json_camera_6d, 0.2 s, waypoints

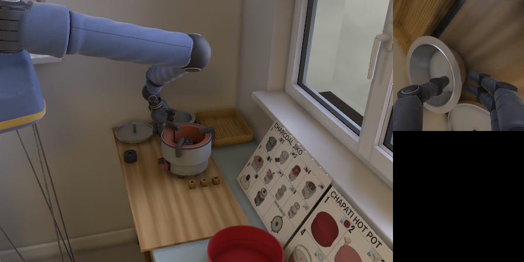R -137 -15 2070, 21 56 80, -40 79 -45, 40, tips 0 -32 177, 15 31 178, -15 30 178. Camera 1847, 1 -87 -50
{"arm": {"position": [-0.137, -0.015, 2.070], "rotation": [0.892, 0.228, -0.390, -0.402, 0.795, -0.454], "gripper": 0.040, "thumb": [0.000, -0.032, 0.177], "index": [0.015, 0.031, 0.178], "middle": [-0.015, 0.030, 0.178]}}

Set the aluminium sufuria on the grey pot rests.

{"arm": {"position": [-0.137, -0.012, 2.073], "rotation": [0.892, 0.229, -0.389, -0.402, 0.797, -0.451], "gripper": 0.040, "thumb": [0.000, -0.032, 0.177], "index": [0.015, 0.031, 0.178], "middle": [-0.015, 0.030, 0.178]}}
